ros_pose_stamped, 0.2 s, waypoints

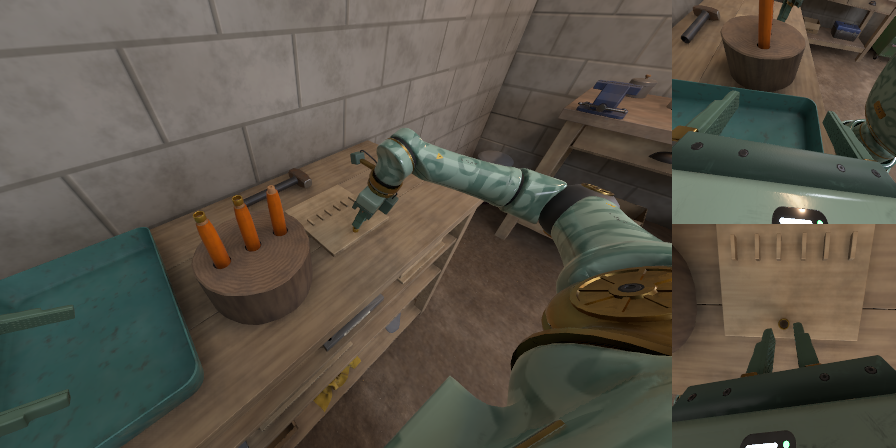R 515 -364 57, 31 12 -94, 34 -94 0, 25. L 470 164 147, 1 -91 -42, -100 1 -3, 110. Base. Head -36 43. Camera 184 -48 464, 59 -43 -68, -58 -81 0
right_pose: {position: {x: 0.5152, y: -0.3639, z: 0.0574}, orientation: {x: -0.971, y: -0.168, z: -0.167, w: 0.030}}
right_gripper: {position: 0.0254}
left_pose: {position: {x: 0.4699, y: 0.1640, z: 0.1474}, orientation: {x: 0.588, y: -0.605, z: 0.388, w: 0.371}}
left_gripper: {position: 0.1100}
base: {forward: 0.0000, left: 0.0000, turn_left: 0.000}
head: {pan: -0.623, tilt: 0.749}

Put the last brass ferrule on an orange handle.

right_pose: {position: {x: 0.5224, y: -0.3614, z: 0.0449}, orientation: {x: -0.971, y: -0.168, z: -0.168, w: 0.029}}
left_pose: {position: {x: 0.4700, y: 0.1640, z: 0.1473}, orientation: {x: 0.588, y: -0.605, z: 0.388, w: 0.371}}
